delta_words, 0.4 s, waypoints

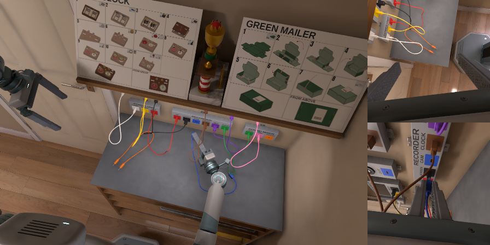R 106 1161 632, -43 -1 91, -1 100 1, 12. L -419 796 525, 43 90 3, 8 0 -100, 128. Base. Camera 1285, 4 85 52, 100 -4 0

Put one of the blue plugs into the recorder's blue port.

R right 8 away 37 tipaway 0 close 12 L near 1 tipaway 0 open 1 B500500500
